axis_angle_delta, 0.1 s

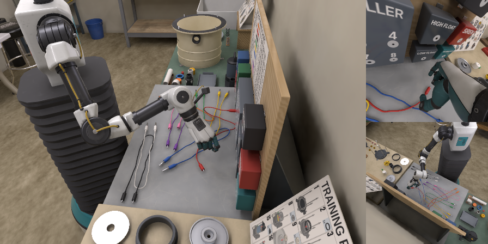R 428 -494 885, 15 11 -98, 28 -96 -6, 37, tips 15 11 113, 15 82 113, 7 44 74, -10 40 66, -22 39 60. Base. Camera 123 -1119 1583, 25 73 -64, 93 -36 -5

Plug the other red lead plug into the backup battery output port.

position: -0.9 0.3 0.2; rotation: -0.12 -0.28 -0.95 16.3; gripper: 3.7; thumb: 0.0 -0.1 0.0; index: 0.0 0.0 0.1; middle: 0.0 0.0 -0.1; ring: 0.0 0.0 0.0; little: 0.0 0.0 0.0
base: 0.0 0.0 0.0
